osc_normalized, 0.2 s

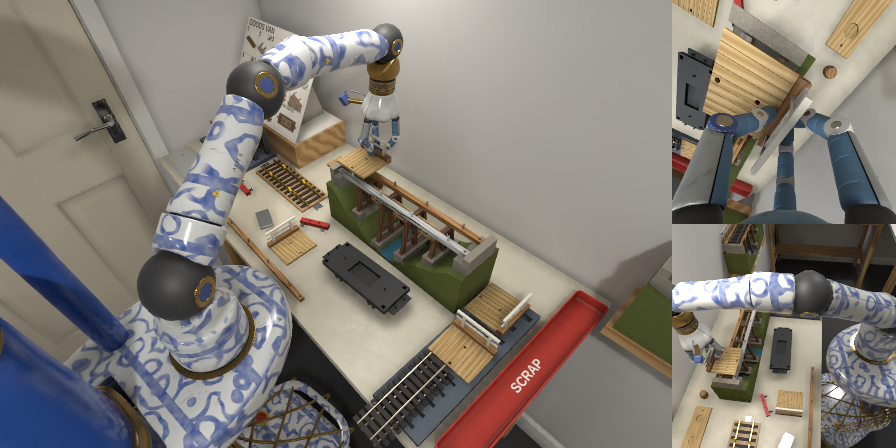R 637 43 206, -12 3 -99, 98 -18 -12, 10, tips 0 -18 146, 8 8 143, -8 8 143. Base. Camera -23 -452 778, 49 51 -71, 64 -76 -10

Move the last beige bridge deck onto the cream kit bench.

[-0.123, -0.086, 0.102, -0.001, -0.002, -0.126, 1.00, 0.000, 0.000, 0.000, 0.000, 0.000, 0.000, 0.000, 0.000, 0.000, 0.000, 0.000, 0.000]
